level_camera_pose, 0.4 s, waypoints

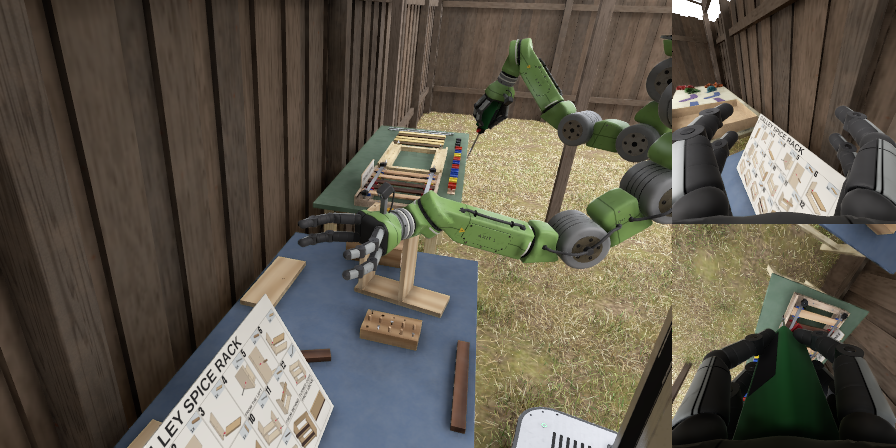R 534 355 1593, -22 94 26, -97 -20 -12, 18, tips 19 -16 145, 18 18 145, -18 18 145, -18 -18 145. L -6 367 670, -81 0 -59, -59 0 81, 114, tips 18 65 146, 18 -65 146, -18 -65 147, -18 65 147. Base. Camera 790, 1 43 90, 100 -3 0
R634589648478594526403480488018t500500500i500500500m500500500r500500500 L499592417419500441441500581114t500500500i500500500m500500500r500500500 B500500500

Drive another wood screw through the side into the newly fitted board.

R634588648478594526403480488003t498528484i501458473m501458474r501540476 L510615439412504452452505588118t500502500i500498500m500498500r500502500
